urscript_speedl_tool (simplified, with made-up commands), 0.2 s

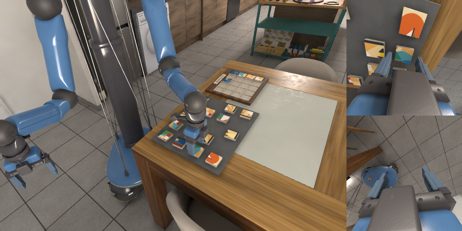R -522 597 421, 0 100 0, -87 0 -49, 94. L 43 644 572, 0 100 0, -57 0 -82, 66. Base. Camera 1452, -5 64 77, 100 8 0

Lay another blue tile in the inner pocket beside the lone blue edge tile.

right: speedl(in_tool([0.000, 0.000, 0.000, 0.00, 0.00, 0.00]), a=5)
right: rq_move(0)
left: speedl(in_tool([-0.002, -0.001, 0.011, 0.00, 0.00, 0.00]), a=5)
left: rq_move(76)
set_base([0.000, 0.000, 0.00])
